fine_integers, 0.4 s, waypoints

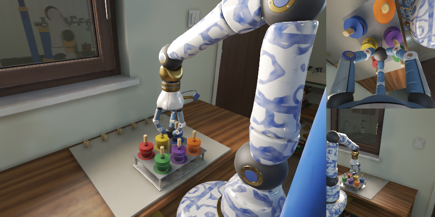R 371 1 163, 0 0 -100, -57 82 0, 27, tips 0 -22 145, 19 11 145, -18 11 145. Base. Camera -76 410 522, 69 -59 -42, -65 -76 0
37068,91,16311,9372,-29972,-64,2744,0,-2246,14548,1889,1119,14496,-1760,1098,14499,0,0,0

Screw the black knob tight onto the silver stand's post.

36986,121,16484,-4546,-31022,-78,1247,0,-287,13571,-424,-317,13097,511,-244,13026,-1,1,-1
